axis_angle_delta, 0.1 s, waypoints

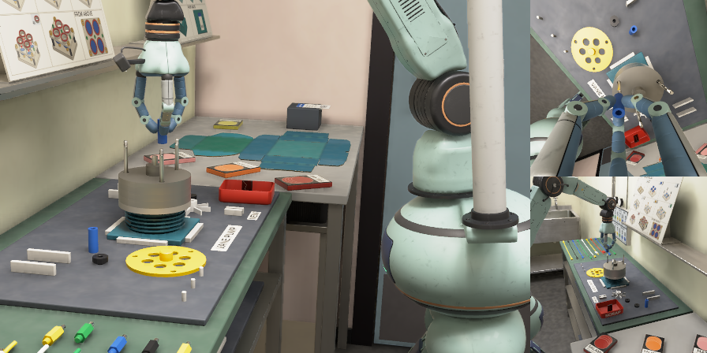R 476 190 227, 0 1 -100, 50 -87 0, 11, tips 0 -13 147, 12 7 147, -13 7 146. Base. Camera 67 1431 465, 17 -95 -24, -98 -18 3

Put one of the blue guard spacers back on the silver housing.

position: 0.1 0.0 -0.5; rotation: -0.70 -0.71 0.01 0.4; gripper: 0.0; thumb: 0.0 0.8 -0.4; index: -1.0 -0.6 -0.5; middle: 0.9 -0.5 -0.5
base: 0.0 0.0 0.0
